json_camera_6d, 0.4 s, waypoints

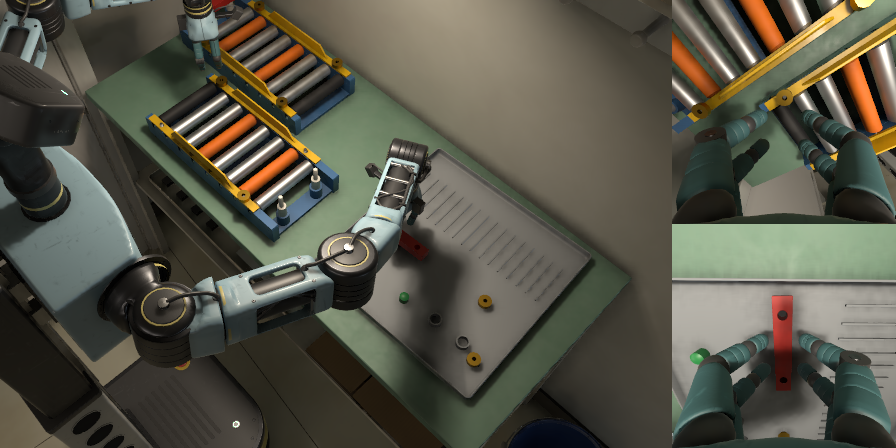R 129 -4 1424, -1 52 85, 68 -62 39, 31, tips 19 -24 131, 19 23 131, -19 23 131, -19 -23 131. L -291 -383 1542, -1 52 85, 21 83 -51, 34, tips 19 25 131, 19 -25 131, -19 -24 131, -19 24 131. Base. Camera 1264, 0 -53 -85
{"right": {"position": [0.129, -0.004, 1.424], "rotation": [-0.735, -0.579, 0.352, 0.678, -0.625, 0.388], "gripper": 0.031, "thumb": [0.019, -0.024, 0.131], "index": [0.019, 0.023, 0.131], "middle": [-0.019, 0.023, 0.131], "ring": [-0.019, -0.023, 0.131]}, "left": {"position": [-0.291, -0.383, 1.542], "rotation": [0.979, -0.172, 0.113, 0.206, 0.834, -0.512], "gripper": 0.034, "thumb": [0.019, 0.025, 0.131], "index": [0.019, -0.025, 0.131], "middle": [-0.019, -0.024, 0.131], "ring": [-0.019, 0.024, 0.131]}, "base": [0.000, 0.000, 0.000]}

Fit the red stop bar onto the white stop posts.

{"right": {"position": [0.126, 0.014, 1.452], "rotation": [-0.735, -0.576, 0.357, 0.678, -0.621, 0.394], "gripper": 0.023, "thumb": [0.019, -0.019, 0.131], "index": [0.019, 0.017, 0.131], "middle": [-0.019, 0.018, 0.131], "ring": [-0.019, -0.018, 0.131]}, "left": {"position": [-0.291, -0.383, 1.542], "rotation": [0.979, -0.172, 0.114, 0.206, 0.834, -0.512], "gripper": 0.034, "thumb": [0.019, 0.025, 0.131], "index": [0.019, -0.025, 0.131], "middle": [-0.019, -0.025, 0.131], "ring": [-0.019, 0.025, 0.131]}, "base": [0.000, 0.000, 0.000]}
